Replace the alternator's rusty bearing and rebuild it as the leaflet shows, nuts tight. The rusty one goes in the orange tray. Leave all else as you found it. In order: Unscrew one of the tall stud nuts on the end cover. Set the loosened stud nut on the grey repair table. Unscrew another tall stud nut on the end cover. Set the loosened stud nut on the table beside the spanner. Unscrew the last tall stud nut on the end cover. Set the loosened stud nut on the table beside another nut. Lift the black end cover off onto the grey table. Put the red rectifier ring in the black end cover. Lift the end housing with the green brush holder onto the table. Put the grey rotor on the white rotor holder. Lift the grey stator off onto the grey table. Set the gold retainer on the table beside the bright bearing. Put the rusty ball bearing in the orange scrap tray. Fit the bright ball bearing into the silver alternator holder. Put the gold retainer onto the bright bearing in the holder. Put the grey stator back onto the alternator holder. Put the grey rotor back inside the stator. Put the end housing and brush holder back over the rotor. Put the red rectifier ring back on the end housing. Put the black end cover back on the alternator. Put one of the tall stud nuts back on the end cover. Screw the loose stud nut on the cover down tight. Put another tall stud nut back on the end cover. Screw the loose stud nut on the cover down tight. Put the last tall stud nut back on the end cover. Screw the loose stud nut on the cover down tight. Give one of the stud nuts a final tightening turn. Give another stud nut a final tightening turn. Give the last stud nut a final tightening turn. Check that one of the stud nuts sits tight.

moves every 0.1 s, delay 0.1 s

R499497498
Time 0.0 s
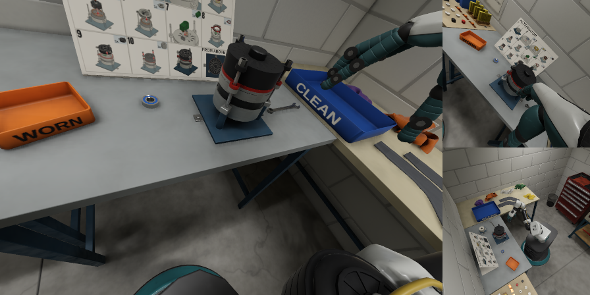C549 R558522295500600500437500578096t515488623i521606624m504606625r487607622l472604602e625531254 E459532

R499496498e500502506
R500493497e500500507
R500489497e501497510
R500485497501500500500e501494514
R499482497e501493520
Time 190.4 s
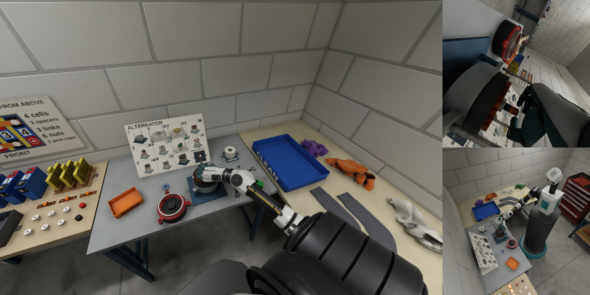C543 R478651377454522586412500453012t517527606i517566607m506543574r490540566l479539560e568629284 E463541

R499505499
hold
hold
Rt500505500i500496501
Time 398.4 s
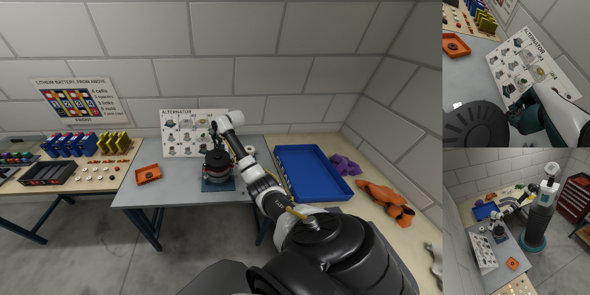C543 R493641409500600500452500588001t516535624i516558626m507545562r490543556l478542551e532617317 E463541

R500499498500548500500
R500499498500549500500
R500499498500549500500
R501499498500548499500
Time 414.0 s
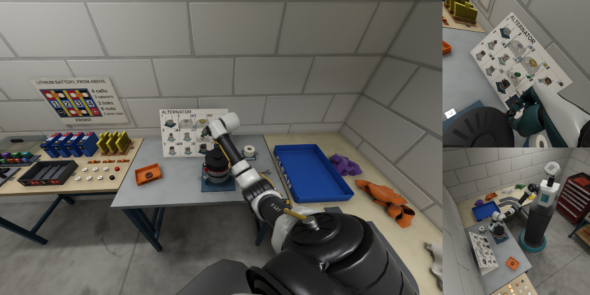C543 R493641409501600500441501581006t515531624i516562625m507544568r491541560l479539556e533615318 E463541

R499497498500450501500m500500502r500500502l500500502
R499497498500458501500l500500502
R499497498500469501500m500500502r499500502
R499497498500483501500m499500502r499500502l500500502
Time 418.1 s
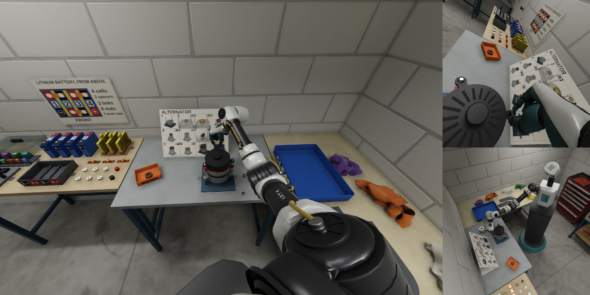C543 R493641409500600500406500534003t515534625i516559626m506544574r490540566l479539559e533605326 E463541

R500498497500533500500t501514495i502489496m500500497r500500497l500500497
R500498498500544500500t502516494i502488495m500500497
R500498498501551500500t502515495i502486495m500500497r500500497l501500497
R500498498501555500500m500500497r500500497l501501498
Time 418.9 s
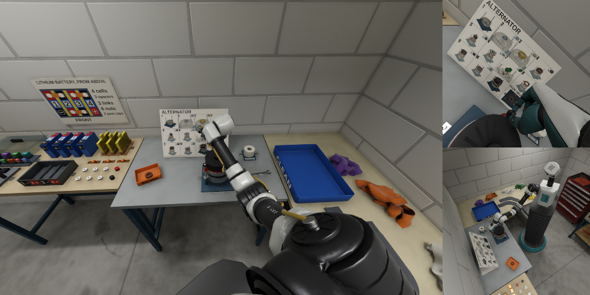C543 R494642409499600500504500600001t514535624i516558625m506544568r491540560l479540554e519618313 E463541

R500497498500559499500
R500497498500554499500t503515495m500500497r500501498l500501498
R500497498500546499500t503512496i502490496r500501499
R500497498500514499500t501505499i501496499m501500500r500501500l501500500
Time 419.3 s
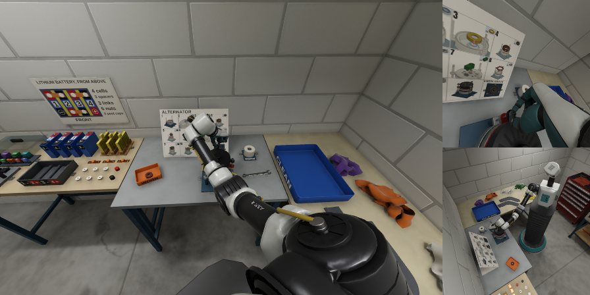C543 R494642409499600501573500568001t514535624i516558625m506545565r490540557l479540552e504608318 E463541

R500497499500480499500t500499500i500501500m500500502r500499501l500499501
R501498499500456499500t500497500i499503500
R501498499500446499500t500497500i499503500
R500498499500442500500
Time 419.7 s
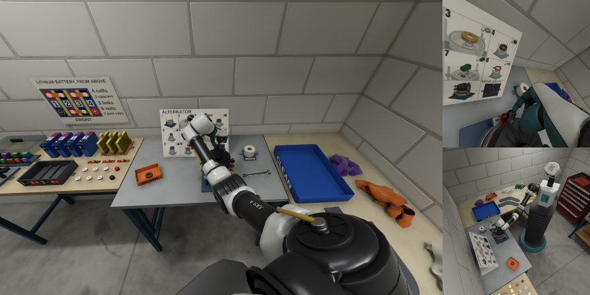C543 R494641409500600500550500586005t514532625i516560625m506545566r490540558l478540553e513616314 E463541

R499498499500440500500i500501500
R499498499500440500500m500500502r500500502l501500502
R499498499500441500500i500501500m500498504r500500503
R499497499500443500500m500499505r500499503l500500504
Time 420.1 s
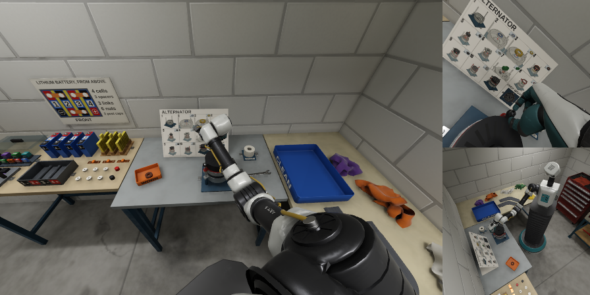C543 R494642409501600500471500596006t514531625i516561625m506544568r491539559l479540554e530618316 E463541

R499497499500446501500t501499500m500499504r499501505
R499497498500449501500t501506500i500496500m500500504r499501505l500500505
R499498498500456501500r500501504
R499497498500466501500i500495500
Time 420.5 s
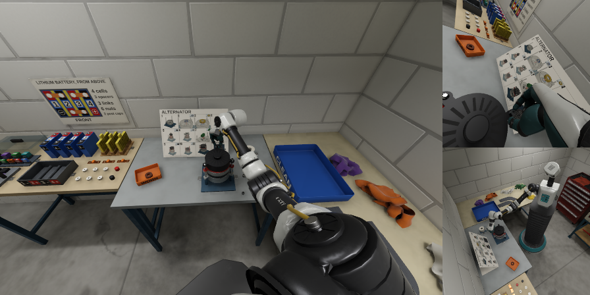C543 R493641409501600501414501551004t515533625i515561626m506543573r490540565l478539559e534608324 E463541

R499497498500490501500t500503499i500498499
R500498498500514501500t500509497i501493498m500500498r500500499l500500499
R500498498500534500500t501514495i502489496m500500497r500500497l501500497
R500498498500544500500t501516494i502487495m500500497
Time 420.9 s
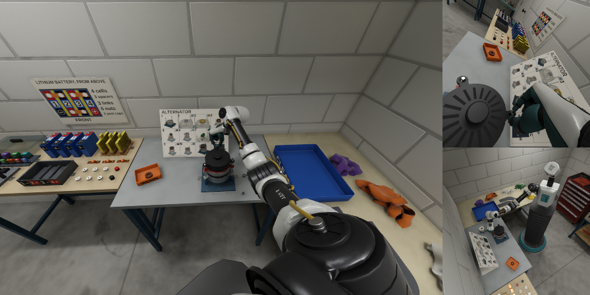C543 R493641409500600501412500548001t515535625i516559625m506543573r490540565l478539559e535610322 E463541

R500498499500550500500t502515495i503486495m500500497r500500497l501500497
R500498499500554500500i502486495m500500497r500500497l500500498
R500498499500557500500m500500497r500500497l500500498
R500498498501559500500m500500497r500500497l500500498
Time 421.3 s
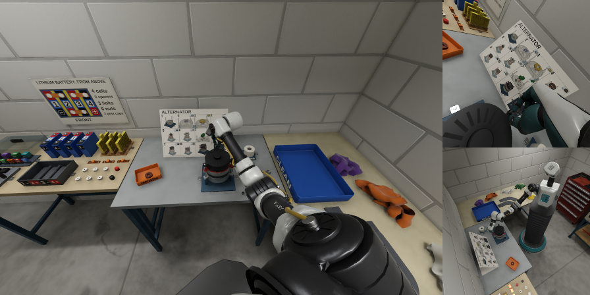C543 R493642409500600500463500593000t515536624i516558625m507543569r490540561l479540556e528618315 E463541

R500498498501560500500
R500498498500560499500m500500497r500501497l500501498
R500498498499559499500
R500497498500554499500m500500497l500501498
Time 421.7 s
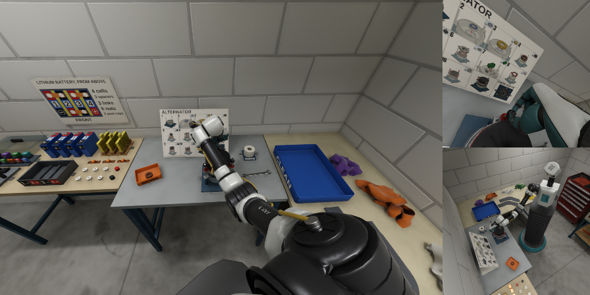C543 R494642409499600500544500590000t515536624i516558625m507544566r491540558l479540553e510614315 E463541

R500497498500547499500t502512496i502489496
R500497498500514499500t501505499i501496499m500501500l501500500
R501497499500479499500t500499500i500501500m500500502r500500501l500500501
R501498499500455500500t500497500i499503500
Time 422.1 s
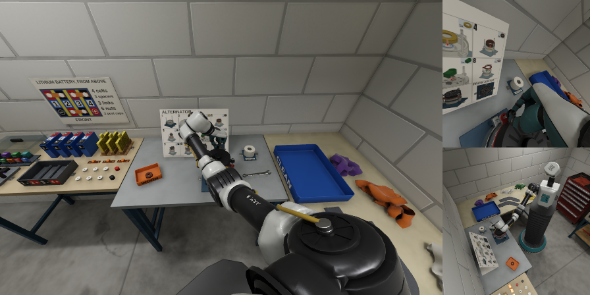C543 R494642408500600500576500565002t515535625i516559625m507544565r491541557l479541552e506610317 E463541

R501498499500446500500t500497500
R500498499500441500500
R499498499501440500500
R499498499501440500500t500499500m500500502r500500502l500500502
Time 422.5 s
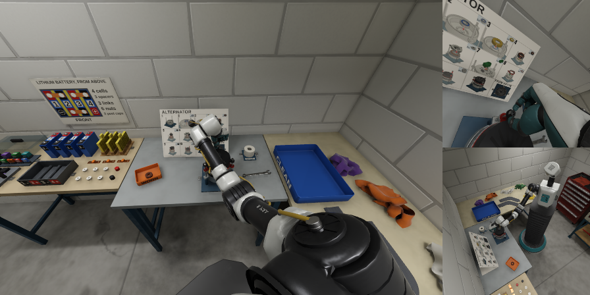C543 R494642409500600500512500599006t515531625i515561625m507544566r491541558l478541553e521619314 E463541

R498498499500441500500i500501500m500501503l500500503
R498497499500442500500m500501504r499501504l501498505
R498497499500445501500r499501504l501498503
R499497498500448501500r500500502l501499502
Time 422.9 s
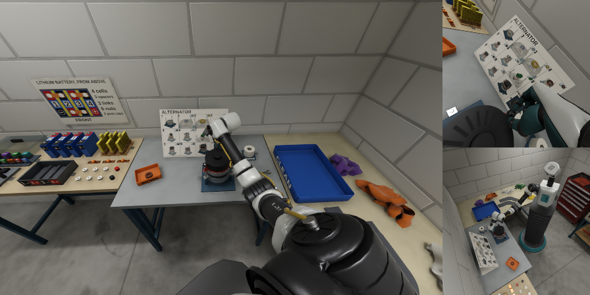C543 R493642409501600500437501577007t515531625i515562625m507544570r490541562l479540557e534614320 E463541

R499497498500456501500m499500502r500500502l500500501
R499497498500465501500l500500501
R499497498500480501500m500500502r500500502l500500501
Rm500500502
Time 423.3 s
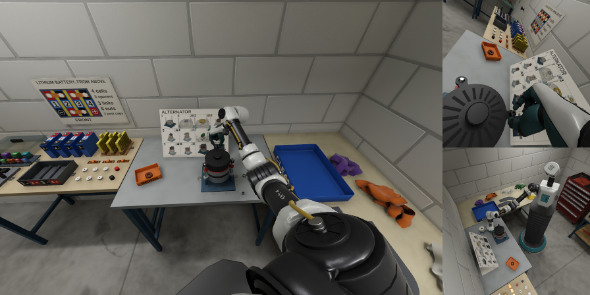C543 R493642409500600500405500532008t515531625i515563625m506544572r490541564l479539559e533604327 E463541

R501498498500498500500
Rm500499501r500499501
Rm500499501
hold
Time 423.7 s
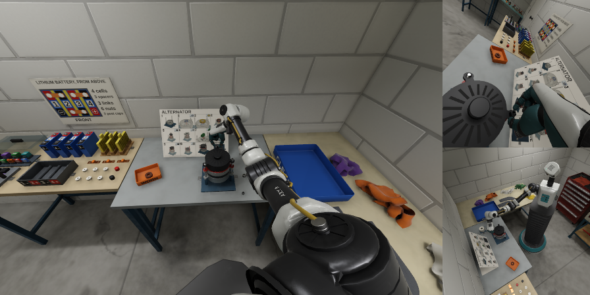C543 R493642409500600500404500528007t515531625i515563625m506543574r490540566l479539559e532603327 E463541

Rt500506500i500496500
R499498498500501500500
Rt500506500i500495500
R499498498500501500500t500501499i501495500
R499498498500507500500t501506498i501495499
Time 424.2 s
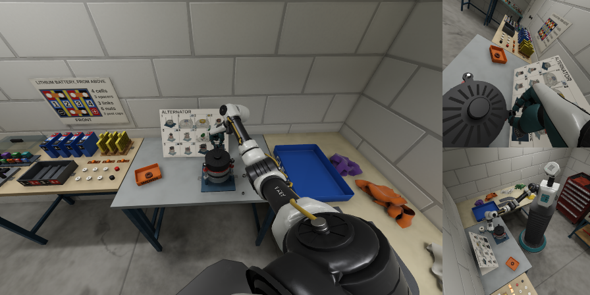C543 R493641409500600500404500529002t515534625i516559626m506543574r490540566l479539559e532604327 E463541

R499498498500517500500t501512496i501491496m500500497r500500498l500500498
R500498498500530500500t502518494i502487494r500500497l501500497
R501498498500541500500i502488495m500500497r500500497
R500498498501548500500m500500497r500500497l501501497
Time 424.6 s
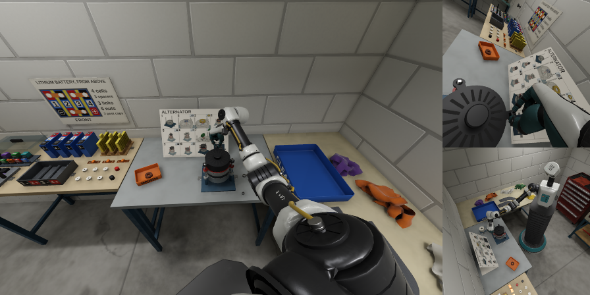C543 R493642409500600500417500556001t514535624i516558625m506543572r490540564l479539557e535612321 E463541

R500497498501553500500t503515495m500500497r500500497
R500497499500556500500i502487495m500500497r500500497l500500498
R500498499500558500500m500500497r500500497l500500498
R500498499500559500500
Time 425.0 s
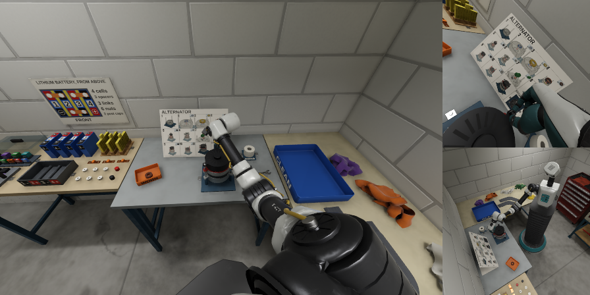C543 R493642409500600500476500597000t515536624i516558625m507544568r490540560l479540554e525619314 E463541

R500497498500560500500m500500497r500501497l500501498
R500497498500559499500
R500497498500556499500m500500497
R500497498500551499500m500501498r499501499l500501499
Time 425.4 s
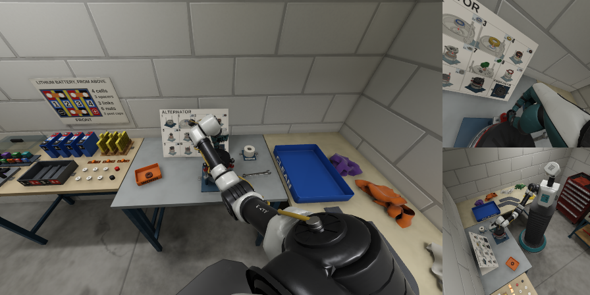C543 R494642409499600500555500584001t515536624i516558625m507544565r490541557l479541552e508612316 E463541

R500497498500528499500t501508498i501493498m500500499r500501500
R500497499500493499500t501500500i500499500m500500501r500500501l500500501
R501498499500464500500t501498500i500502500r500499501l500499501
R501498499500449500500t501497500i500503500
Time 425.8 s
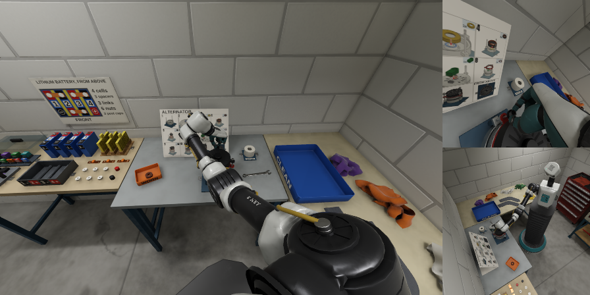C543 R494642409500600500570500571002t514534625i516559625m507544564r490541557l478541552e508612316 E463541

R501498499500443500500m500500501
R500498499500441499500
R499498499500440500500i500499500
R498498499500441500500t500499500i499500500m500500502r500500502l501500502
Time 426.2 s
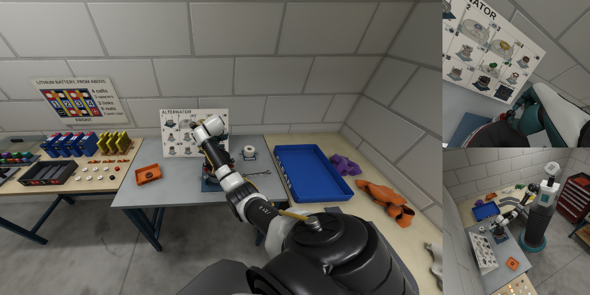C543 R494642409501600500499500600006t515532625i516562625m507544565r490540558l478540552e524619314 E463541

R498498499500442501500m500501504l501499504
R499498499500445501500i500501500r500501505l500499503
R499497498500448501500i500501500m499501504r500500504
R499497498500453501500t500506500i501496500m499499506r500500506l500500504
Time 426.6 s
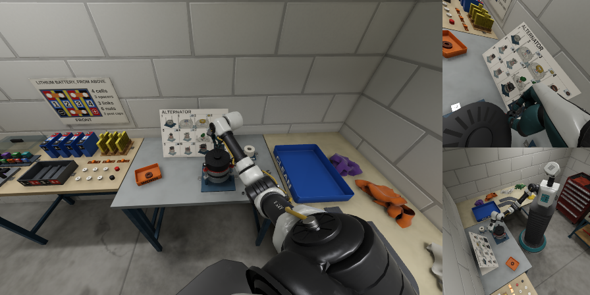C543 R493642409501600501428500570007t515531625i515562625m507545569r490540562l478539556e535612321 E463541

R499497499500461501500
Rt500506500i500495500m500499503r500500502l501500503
R499497498500504501500t500502499i500499500
R500498497500527500500t500508497i500495498m500500499r500500499
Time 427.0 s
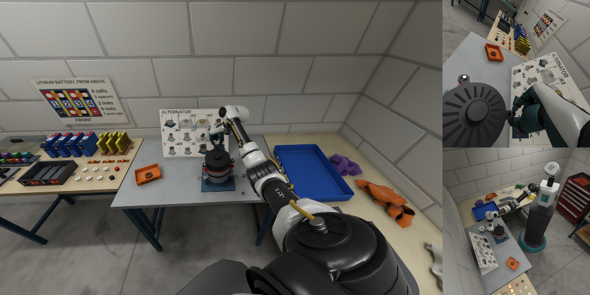C543 R493641409500600501406500534003t515533625i516559626m506544574r490540566l479539559e534606325 E463541

R500498497500542500500t501514495i502490496m500500497r500500497l500500497
R500498498500549500500t502516495i502486495
R500498499500553501500m500500497r500500497l501500497
R500498499500555500500m500500497r500500497l501501498
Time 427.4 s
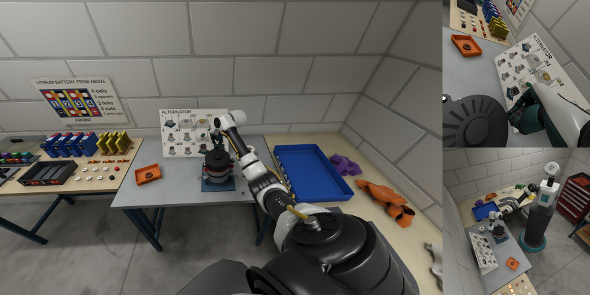C543 R493642409500600500440500580001t514536624i516559625m506544572r490540563l479539557e532616317 E463541

R500498498500558500500m500500497r500500497l501501498
R500498498500560499500m500500497r500500497l500500498
R500498498500561499500m500500497r500500497l500500498
R500498498500559499500
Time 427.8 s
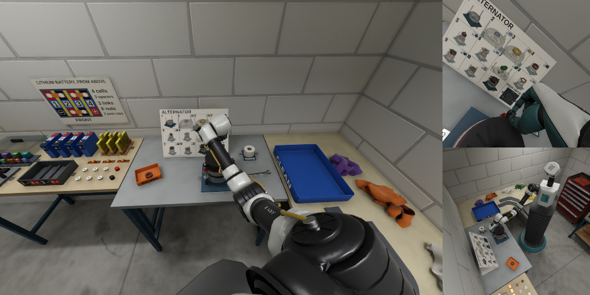C543 R494642409499600500517500599001t515536624i516558625m506544568r490540560l479540554e516618314 E463541

R500498498500555499500m500500497r500501498l500501498
R500497498500552499500
R500497498500530499500t501507498i501493498m500500499
R500497499500493499500t500501500i500501500m500500502r500499501l500499501
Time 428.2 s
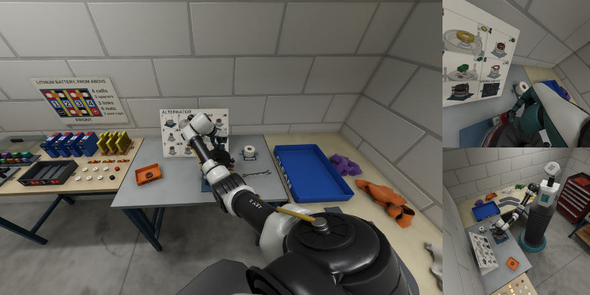C543 R494642409499600500579500562001t514535624i516558625m506544565r491541558l479541552e503606318 E463541

R501498499500463499500t500498500i500502500m500500502
R501498498500449500500t500496500i499504500
R501498499500443500500
R500498499500440500500i500502500
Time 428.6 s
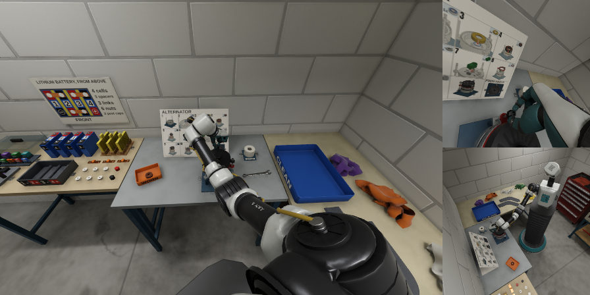C543 R494642409500600500540500592006t514532625i515561625m506544567r491540559l478540553e515617314 E463541

R499498499501440500500t500499500m500500502r500500502l500500502
R498497499501441500500r500500503l500499504
R498497499500441500500t501500500m500500502r500500503
R498497499500444501500m500500502r500501503l501499502
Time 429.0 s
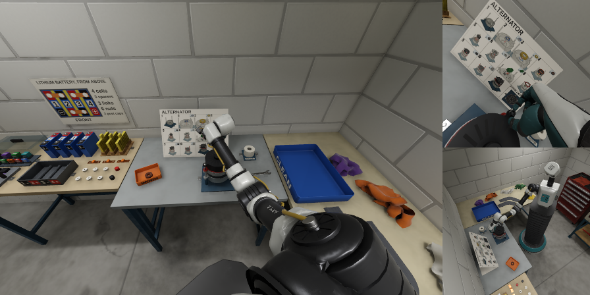C543 R494642409501600500460500592008t514531625i516562625m506544569r491540561l478539556e531617317 E463541

R499497499500447501500m500500502r499501503l501500502
R499497498500453501500t500506500i500495500m500499505r499500504l500500503
R499497498500461501500
Rt500506500i500495500l500500501
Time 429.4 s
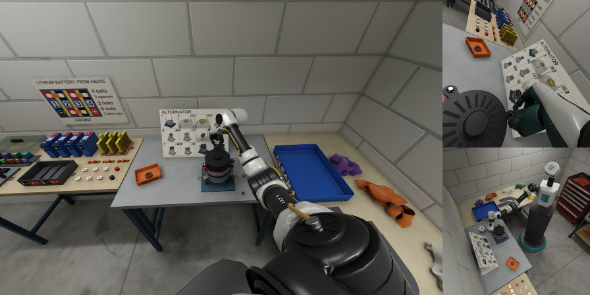C543 R493642409501600500410501544004t515533625i516560626m506543573r490540565l479539559e534607325 E463541

R499497498500504501500t500503499i500498499
R500498498500526500500t500508497i501493497m500500499r500501499l501500499
R500498498500541500500t501514495i502489496m500500497r500500497l501500497
R500498498500548500500t502516495i502486495
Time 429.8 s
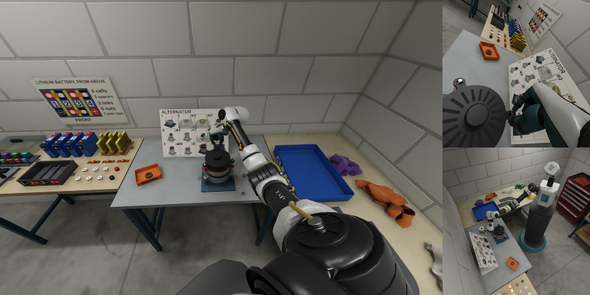C543 R493642409501600500416501555001t514535625i516559625m506543574r490540566l479539559e535612321 E463541

R500498499501552501500m500500497r500500497l501500497
R500498499501556500500m500500497r500500497l501501497
R500497499500559500500m500500497
R500498498500560500500m500500497r500500497l500500498
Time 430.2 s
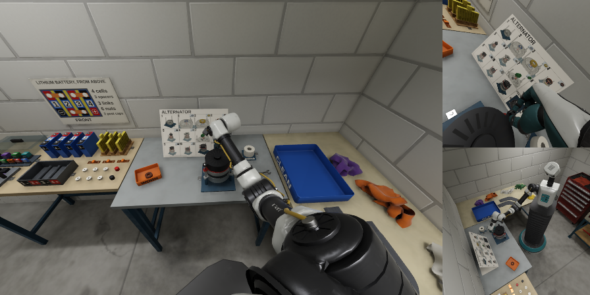C543 R493642409499600500475500597000t514536624i516558625m507544570r490540561l479539555e525619314 E463541

R500498498500560499500m500500497r500501497l500500498
R500498498500560499500
R500497498500556499500m500500497r500501498l500501498
R500497498500551499500
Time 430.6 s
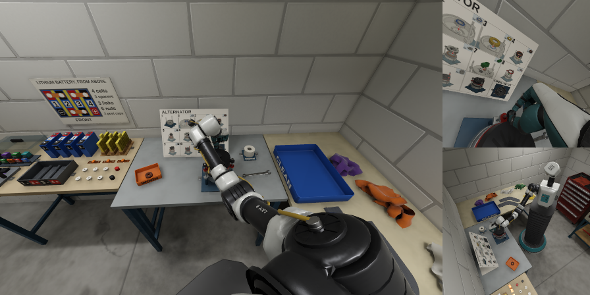C543 R494642409499600500555500584001t514535624i516558625m507544567r490541558l479540553e508612316 E463541

Rt501507498i501493498m500500499
R501497499500492499500t501500500i500499500m500500502r500500501l500499501
R501498499500463499500t500498500i500502500m500500502
R501498498500449500500t500497500i499504500
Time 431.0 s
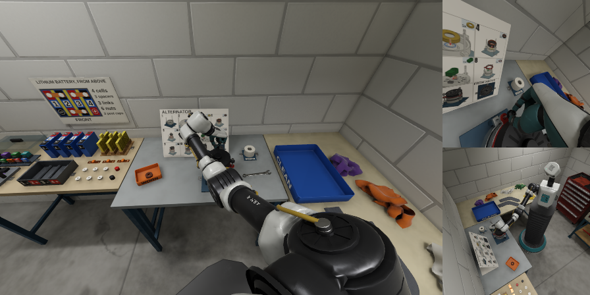C543 R494642409500600500570500571002t515534625i516559625m507544566r490541558l478540552e508612316 E463541

R500498499500444500500i500503500
R500498499500440500500
R499498499501440500500t500498500m500500501r500500501l501500501
R498498499501440500500t500499500m500500502r500500502l500500503
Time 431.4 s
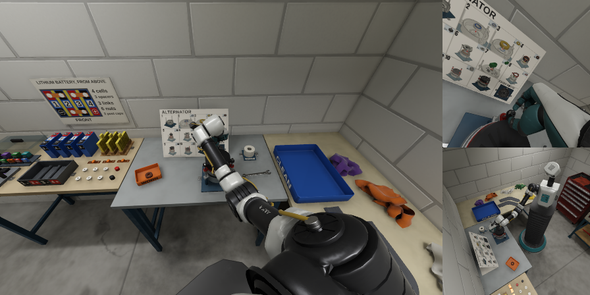C543 R494642409500600500500500600006t514531625i516562625m507544567r490541559l478539553e524619314 E463541

R498497499500441500500r500499504
R499497499500445500500m500500502r500500502l500500502
R499497499500447501500m500500502r500500502l501500502
R499498498500453501500r500500502
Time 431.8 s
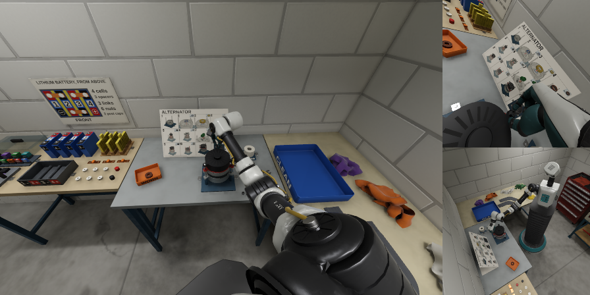C543 R493642409501600501428501570007t515531625i516562625m507544570r490540562l478539556e535612321 E463541

R499497498500462501500m499500502l500500502
R499497498500474501500m499500502r500500502l500500502
R499497498499487501500m500500502r500500502
Rm500500502
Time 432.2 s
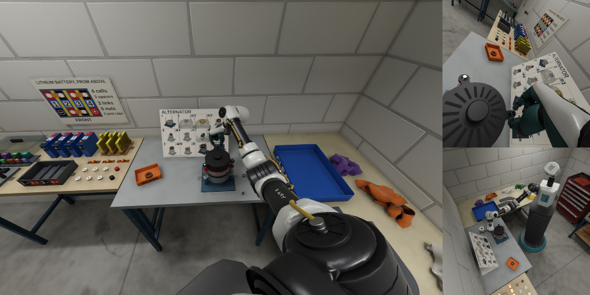C543 R493642409500600501405500530007t515531625i516562625m506544572r490540564l478539558e533604327 E463541

Rm500500502
Rl500500501
Rt500507500i500495500
hold
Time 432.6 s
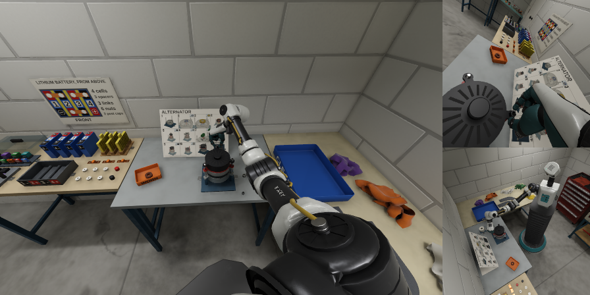C543 R493642409500600500404500529006t515532625i516561626m506543574r490540566l478539560e532603327 E463541

R500498498501501500500t500507500i500495500
Rt501504499
R500498498500503500500t501509496i501492497m500500499r500500499l501500499
R499498499500513500500t502514495i503487495m500500497r500500497l501500497
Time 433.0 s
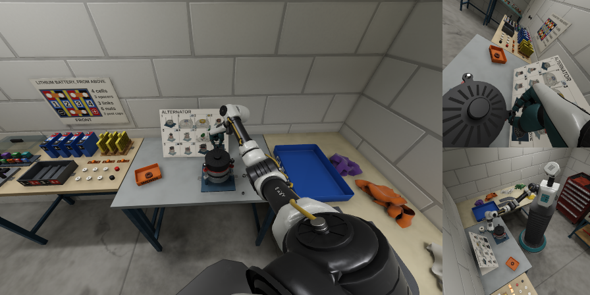C543 R493642409500600500405500531001t514535625i516559626m506543574r490540565l478539560e533604327 E463541

R499498499500523500500t502516494i503485494
R500498498500531500500m500500497r500500497l501500497
R500498498500534500500i501487495m500500497r500500497l501501497
R500498498501534500500m500500497
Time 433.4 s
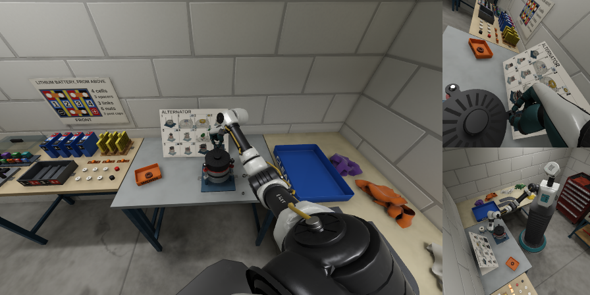C543 R493642409500600500423500564000t514535624i517558625m506544570r490540562l479539556e535612321 E463541

R500497499501530500500t504515495m500500497r500500497l500500498
R500497499500519500500m500500497r500500497l500500498
hold
Rm500500497r499501498l500501498
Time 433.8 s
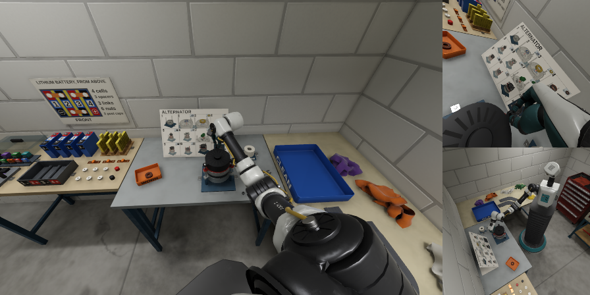C543 R493642409500600500444500583001t514535624i516558625m506544567r491540558l479540553e533616317 E463541

hold
Rm500500497
Rt501508498i501493498m500500499
Rt499500500i500499500m500500502r501499501l500500501
Rt500498500i500502500m500500502
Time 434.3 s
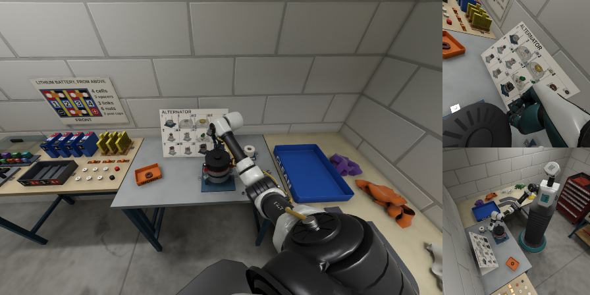C543 R493642409500600500444500583002t514534625i516559626m506544565r490540558l478541552e533616317 E463541

Rt500496500i499504500
R500498498
hold
Rt501499500m500500502r500500502l500500502
Ri500501500r499500505l500500503
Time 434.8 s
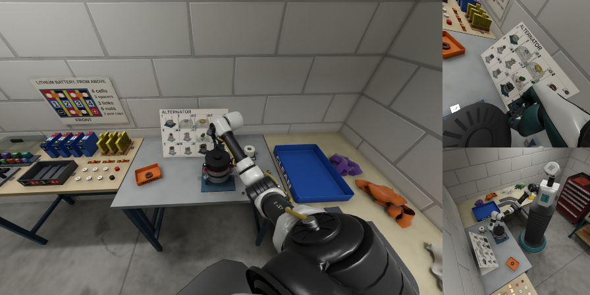C543 R493641409500600500444500583007t514530625i515562626m507544566r491540558l478541553e533616317 E463541

Rm500500502r499501505l500500503
Rm500500502r500500503l500500503
R500494498m500500502r500500502
R500485498500501500500m500500502r500500502l500500502
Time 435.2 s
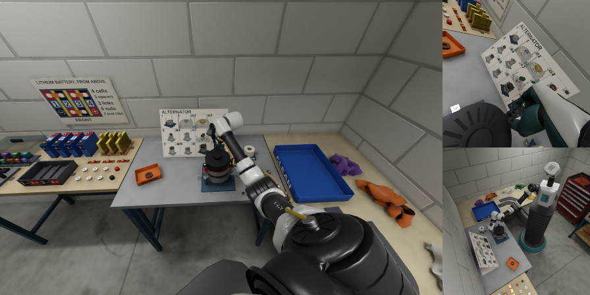C543 R493641409500600500444500583008t515530625i515563626m507544569r490540563l478541557e533616317 E463541

R502474497500505500500t500498500i500502500m500500502
R504466493500511500500m500500502r500500502l500499501
R510466484500516500500m500500502l501499502
R517471474500518500500m500500502r500500501l501499501
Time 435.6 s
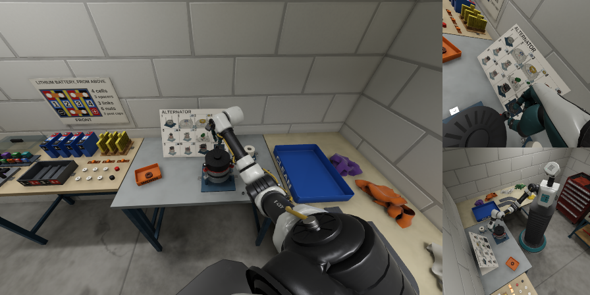C543 R495631407500600500453500588010t515529625i515565626m507544571r490540566l478540559e534615318 E463541

R525482466500518500500m500500502
R530493461500517500500m499500502
R531505459500514500500
R531514459499511500500m500500501
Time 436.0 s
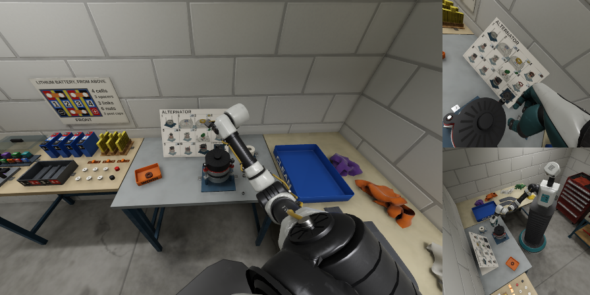C543 R505626394500600501476499597011t515529625i515565626m506544573r490540566l479539559e550620310 E463541

R530521460499507500500
R528526462
R525529465500498500500
R521531470499494500500
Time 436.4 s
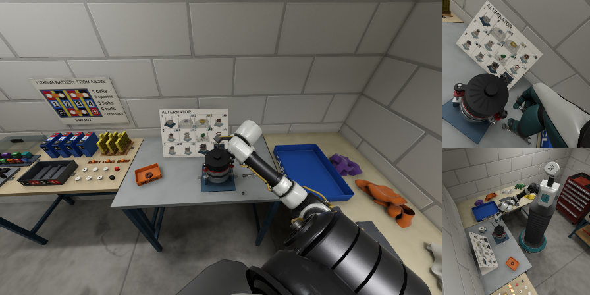C543 R517635379500600501484499599011t515529625i515565626m507544574r490540566l479539559e579613300 E463541

R518533474499491500500
R515537478499488500500
R512542479499485500500
R509543483499482500500
